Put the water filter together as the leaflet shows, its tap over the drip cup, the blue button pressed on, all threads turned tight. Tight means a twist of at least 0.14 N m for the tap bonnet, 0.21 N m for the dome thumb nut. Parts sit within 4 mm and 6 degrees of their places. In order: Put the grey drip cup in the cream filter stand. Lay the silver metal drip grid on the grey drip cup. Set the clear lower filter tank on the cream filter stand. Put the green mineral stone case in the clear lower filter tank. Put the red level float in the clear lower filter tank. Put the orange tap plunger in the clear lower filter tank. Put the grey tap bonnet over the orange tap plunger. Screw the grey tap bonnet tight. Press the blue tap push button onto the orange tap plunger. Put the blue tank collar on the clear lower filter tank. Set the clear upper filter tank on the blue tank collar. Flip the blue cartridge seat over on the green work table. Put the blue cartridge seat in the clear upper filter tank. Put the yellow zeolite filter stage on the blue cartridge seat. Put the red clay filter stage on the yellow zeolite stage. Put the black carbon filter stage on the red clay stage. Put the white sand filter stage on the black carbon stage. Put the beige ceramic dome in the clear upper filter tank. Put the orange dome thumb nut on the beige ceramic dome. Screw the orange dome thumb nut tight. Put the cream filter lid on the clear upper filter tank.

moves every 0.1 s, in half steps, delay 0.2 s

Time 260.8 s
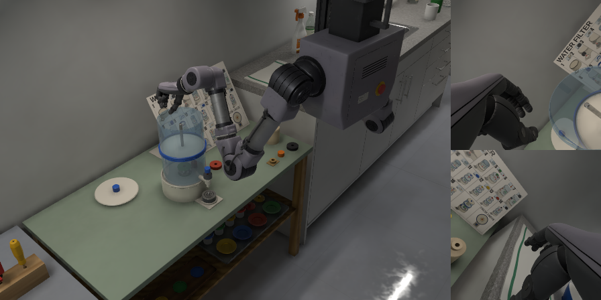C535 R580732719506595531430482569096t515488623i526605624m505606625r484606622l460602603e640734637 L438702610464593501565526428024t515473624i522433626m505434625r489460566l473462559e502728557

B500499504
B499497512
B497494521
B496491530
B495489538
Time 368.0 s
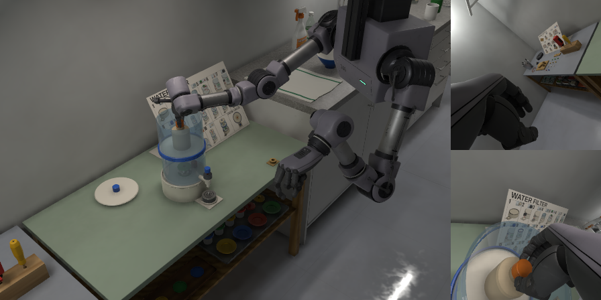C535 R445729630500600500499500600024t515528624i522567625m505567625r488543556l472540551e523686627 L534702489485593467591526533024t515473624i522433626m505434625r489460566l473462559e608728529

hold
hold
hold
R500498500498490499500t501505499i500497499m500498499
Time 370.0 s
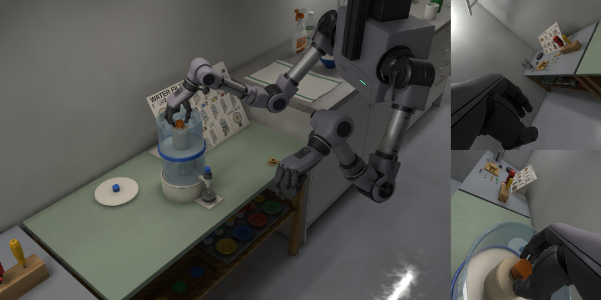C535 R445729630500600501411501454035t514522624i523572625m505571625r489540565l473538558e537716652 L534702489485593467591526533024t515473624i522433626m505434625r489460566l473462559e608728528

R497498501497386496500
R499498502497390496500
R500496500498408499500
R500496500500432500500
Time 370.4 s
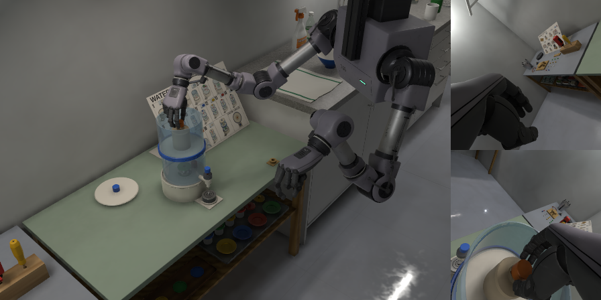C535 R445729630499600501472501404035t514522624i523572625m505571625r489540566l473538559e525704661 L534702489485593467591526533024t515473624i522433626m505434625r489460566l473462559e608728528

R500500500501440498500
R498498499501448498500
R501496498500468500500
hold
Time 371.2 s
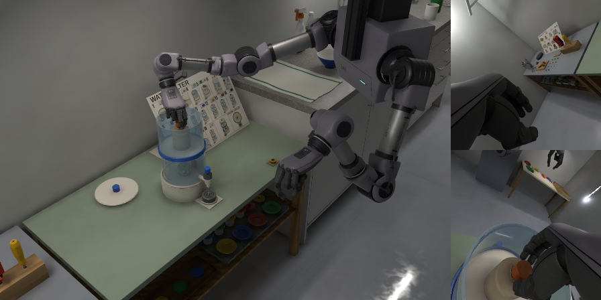C535 R445728630500600500541500409035t514522624i523572625m505571625r489540566l473538559e511678653 L534702489485593467591526533024t515473624i522433626m505434625r489460566l473462559e608728528

R500500500500504500500i500499500
R500500500500510500500t501504500i500495500m500496500
R499500502500522500500
R499502502500536500500t500504500m500496500
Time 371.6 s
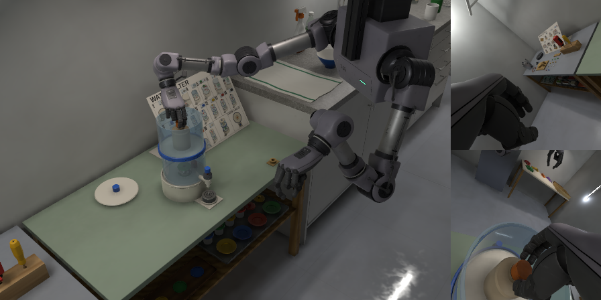C535 R445728630500600500540500408035t514522624i523572625m505571625r489540566l473538559e511678654 L534702489485593467591526533024t515473624i522433626m505434625r489460566l473462559e608728528

R502502501500560500500t501510498i500495499m500496499r500500499l500500499
R502502501500584500500t502522493i499489496m500491496r500500497l500500497
R503502499498600499500t504529490i499484495m500488495
R503500499497608501500t504524492i499486496m500490496r500500497
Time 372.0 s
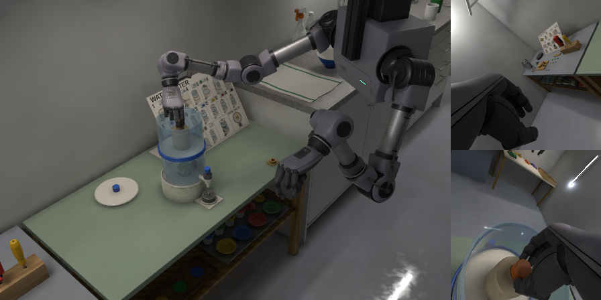C535 R445728630500600501516501401027t515526624i522568626m505567625r489540566l473538559e516691658 L534702489485593467591526533024t515473624i522433626m505434625r489460566l473462559e608728528

R502500496499610502500i499486496m500490496r500500497l500500498
R502500496500610500500t504521493m500491497l500500498
R499500497500614500500t504518495i499489498m500492498r500500497l500500498
R499500497499612502500t504515496i499491498m500494499l500501498
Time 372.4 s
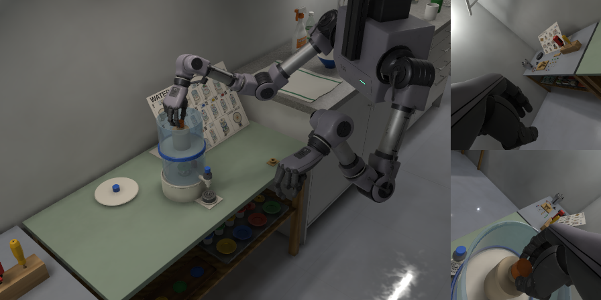C535 R445729630500600501445501416023t514529624i522567625m505566624r489540562l473538556e530710661 L534702489485593467591526533024t515473624i522433626m505434625r489460566l473462559e608728528

R499500497502614501500t504512497i499492498m500496499r500501497l500501498
R499500497502612501500t503508498i499494498m500498499r500501497l500501498
R499500497503614499500t502505499i500496499m500499500l500501498
R499500497503614499500t502504499m500501500r500501499
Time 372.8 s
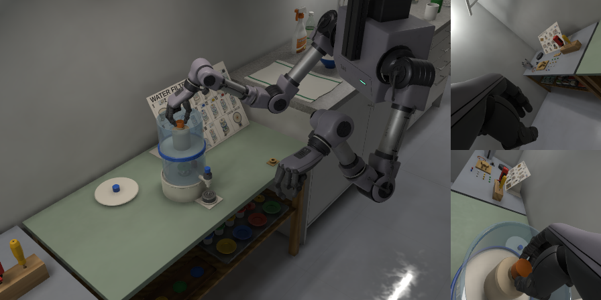C535 R445729630501600499402500480023t515528624i522567625m505565625r489541559l473539553e540717647 L534702489485593467591526533024t515473624i522433626m505434625r489460566l473462559e608728528

R497500496503610499500t501506499i500495499m500499500
R497500496504612500500t502509498i499494499m500498499r500501500
R497500496503610499500t502513497i499493498m500496498
R499500497503612499500r500501499
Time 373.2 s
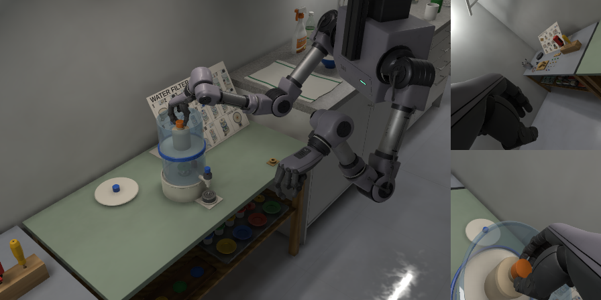C535 R445729630500600498418501557025t515526624i522567625m505566625r488542557l472540552e539711634 L534702489485593467591526533024t515473624i522433626m505434625r489460566l473462559e608728529

R498498499503598499500t503513497i499492498m500496499l500501499
R498498499503574499500t504514497
R498498499501556498500m500495499
R498498499501552498500
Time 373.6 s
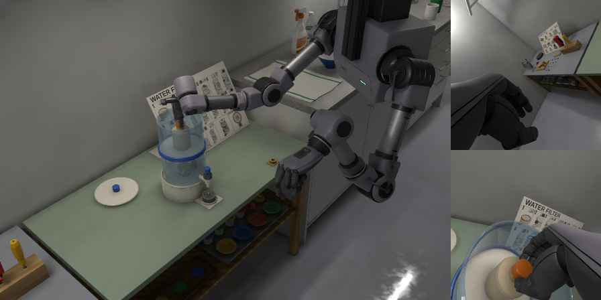C535 R445729629499600499479501598024t514527624i522566625m505565624r488543556l472540551e528695628 L534702489485593467591526533024t515473624i522433626m505434625r489460566l473462559e608728529

R499498502501542498500t503511498i499493499m500497499
R501498503501524498500t503509498i499494499
Rt502507499i500495499m500499500
Rt502505499i500496499r500500501l500499501
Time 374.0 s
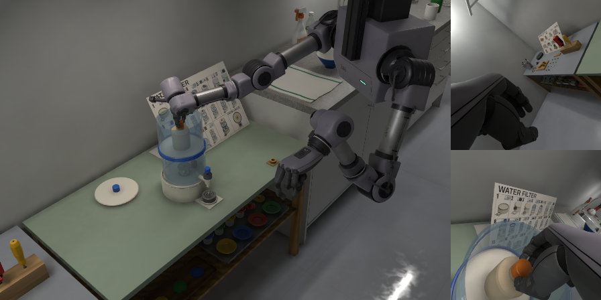C535 R445729629499600500515500599024t515527624i522567625m505565625r488543556l472541551e519677626 L534702489485593467591526533024t515473624i522433626m505434625r489460566l473462559e608728528

Rt501504499i500497499m500501500r500499502l500499502
R500500500500494500500t501503500i500498500m500500499r500499501l500500501
R500500500500486500500t500501500i500499500m500500499r500500499l500501499
R500500500500468500500t500501500i500501500m500499500
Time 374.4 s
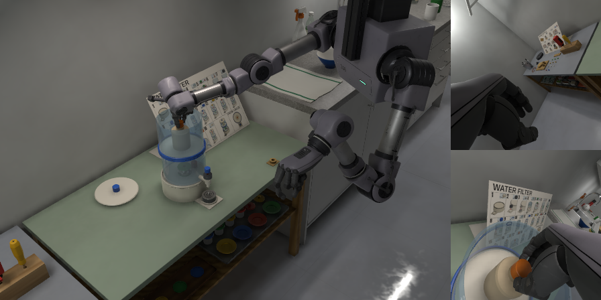C535 R445729629500600500519500598025t515526624i522567626m505566625r488543557l472540552e518673626 L534702489485593467591526533024t515473624i522433626m505434625r489460566l473462559e608728528

R500500500500446500500t500500499m500501501
R503502499500428500500t500499500i500501500
R503502499500414500500i500501500m500502500
R500500500500402500500t500496500i500504500m500505500
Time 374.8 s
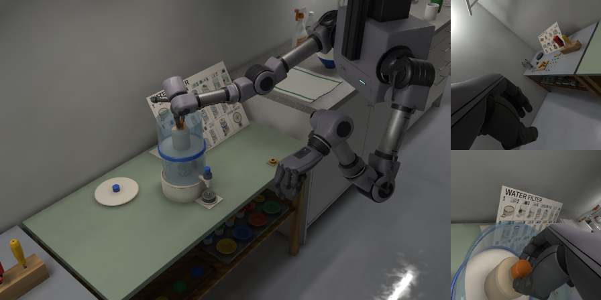C535 R445729629500600499497501600027t516525625i522568626m505567625r488543556l472541551e524687627 L534702489485593467591526533024t515473624i522433626m505434625r489460566l473462559e608728528

R498500499500390500500
R500500500502386501500r500499502l500499502
R499500502501384503500t500499500r500499505l501498505
R499498502499386502500i500500499r500499505l501497505
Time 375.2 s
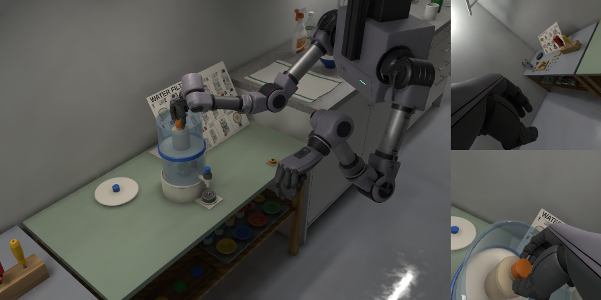C535 R445729629501600499435501576034t516522624i523572626m505571625r488543556l472541551e536706631 L534702489485593467591526533024t515473624i522433626m505434625r489460566l473462559e608728528

R499498502500386500500r500499505l500498506
R499498502500386500500t500501500i500499500r500499505
R499500502498384499500r500499505l500500503
R497498501498386499500
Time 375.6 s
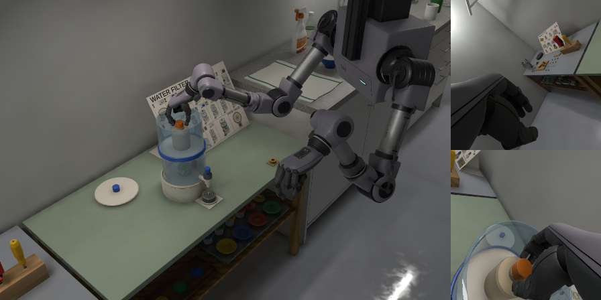C535 R445729630500600501400500505036t515521624i523572625m505572625r488541561l473538556e541716641 L534702489485593467591526533024t515473624i522433626m505434625r489460566l473462559e608728528

R497498501498384499500
R498498499496384498500
R500498500497384496500
R499496502499386497500
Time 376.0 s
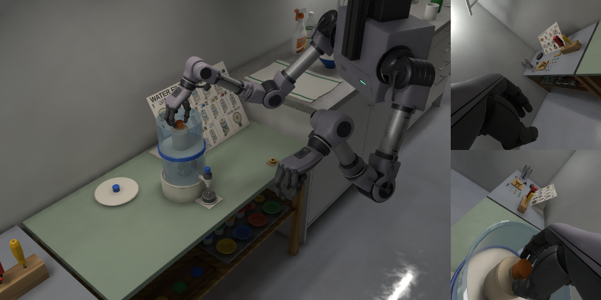C535 R445729630499600502428501431035t516522624i523572626m505572625r489540566l473538559e534713657 L534702489485593467591526533024t515473624i522433626m505434625r489460566l473462559e608728528

R497496501498400499500
R497496501496422498500
R500498500498436499500
R500498500500442500500
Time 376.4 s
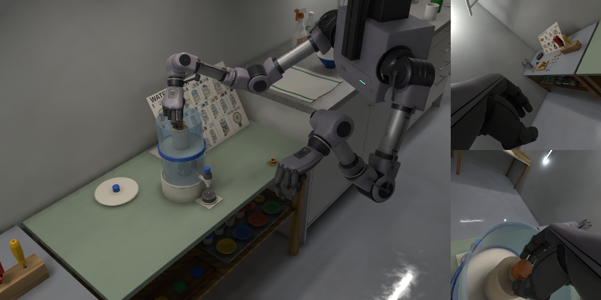C535 R445729630499600501498501400035t516522624i523572626m505572625r489540566l473538559e520698660 L534702489485593467591526533024t515473624i522433626m505434625r489460566l473462559e608728528

R501498498500454500500
R500498500500476500500
hold
R502502501
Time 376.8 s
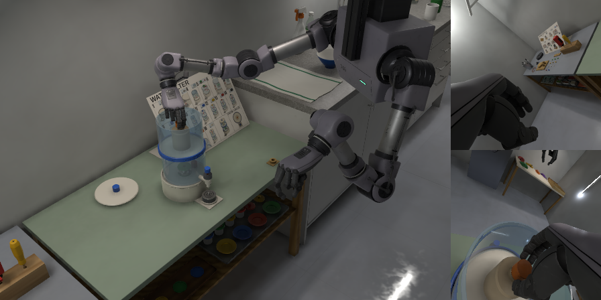C535 R445729630500600499538500408035t516522624i523572626m505572625r489540566l473538559e512680654 L534702489485593467591526533024t515473624i522433626m505434625r489460566l473462559e608728529

hold
hold
R500500500500504500500t499503500i500496500m500497500
R500500500500510500500t499505500i499494500m500495500
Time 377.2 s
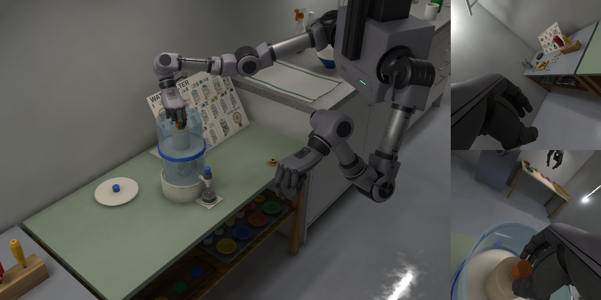C535 R445729630500600500541500409035t516522624i523572626m505572625r489540566l473538559e511678654 L534702489485593467591526533024t515473624i522433626m505434625r489460566l473462559e608728528

R500500500500520500500m500495500
R500502500501534498500t500501500i500498500m500499500
R500502500500552500500t502514497i499493498m500495498r500500498l500500499
R500502500500566500500t503525492i499488496m500489495r500500497l500500497
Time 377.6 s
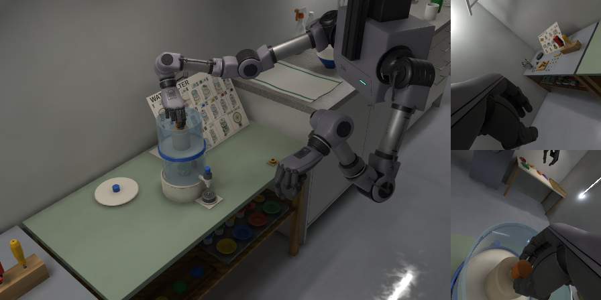C535 R445729630500600500534500406028t515525625i522567626m505568625r489540566l473538559e513682655 L534702489485593467591526533024t515473624i522433626m505434625r489460566l473462559e608728528

R502502501500572500500t503528490i499485495m500487495
R500500500500574500500t503525492r500500497
R500500500500574500500t502520494i499488497m500490497r500500497l500500498
R500502500500572500500l500500498
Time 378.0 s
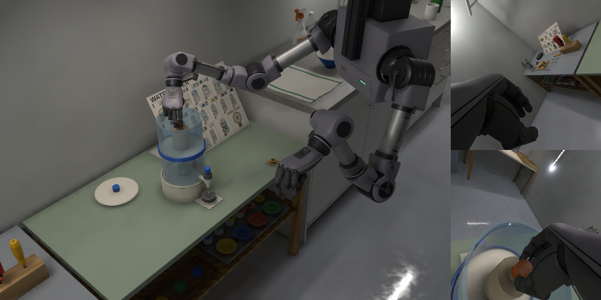C535 R445729630500600500492500400023t515528624i522566625m505566625r489540563l473538557e521699660 L534702489485593467591526533024t515473624i522433626m505434625r489460566l473462559e608728528

R500502500500574500500t503518494i499490497m500492497r500500497l500500498
R502502501500574500500t502515496i499491498m500493498l500501498
R502502501500574500500t502512497i499493498m500495498r500501497l500501498
R500502500500574500500t502510498m500495499l500501498
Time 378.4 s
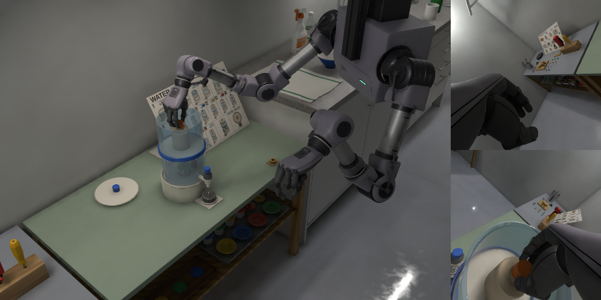C535 R445729630500600500444500417023t514528624i522566625m505566625r489540560l473538555e530710660 L534702489485593467591526533024t515473624i522433626m505434625r489460566l473462559e608728528

R500502500501574498500t501509498i499493498m500495499r500501498l500501498
R502502501503572499500t501509498r500501498
R502502501503574499500l500501499
R502502501502574501500t501508498r500501499l500501499
